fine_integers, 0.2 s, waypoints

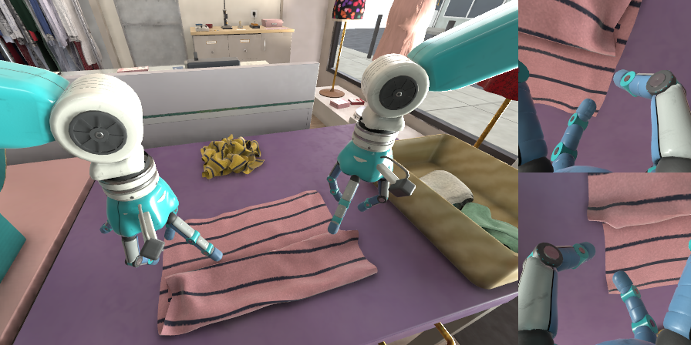R 408 -271 892, -1 1 -100, 78 62 -1, 28, tips 0 -21 123, 96 0 108, 0 20 123, -96 0 108. L 398 72 892, 1 1 -100, -88 48 0, 28, tips 0 20 123, 94 0 111, 0 -21 123, -96 0 109. Base. Head -15 38. Camera 160 -22 1198, 76 -20 -62, -26 -97 0
40834,-27082,89196,-13597,-28179,-5,2769,0,-2063,12348,9649,0,10828,0,2046,12320,-9625,0,10831,39832,7208,89215,-15925,26920,44,2792,0,2044,12339,9395,0,11057,0,-2088,12301,-9573,0,10905,0,0,0,-2625,6619

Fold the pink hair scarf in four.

41985,-26953,89300,-11479,-29094,16,2787,0,-2060,12352,9667,0,10863,0,2034,12323,-9652,0,10807,40862,7248,89333,-13742,28110,30,2773,0,2085,12316,9760,0,10700,0,-2112,12318,-9666,0,10851,1,1,-1,-2624,6615
